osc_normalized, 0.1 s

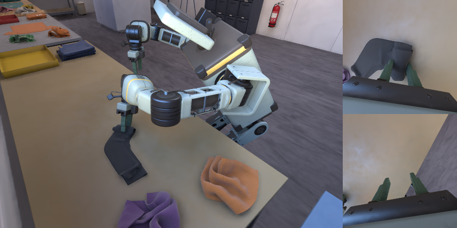R 469 -200 134, 1 0 -100, -45 -89 -1, 54. L 549 176 24, 21 38 -90, -44 -78 -44, 35. Base. Camera 461 872 626, -14 -78 -61, -98 17 0

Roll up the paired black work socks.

[0.000, 0.000, 0.000, 0.000, 0.000, 0.000, 0.01, 0.003, 0.007, -0.001, 0.016, -0.005, 0.000, 0.42, 0.000, 0.000, 0.000]
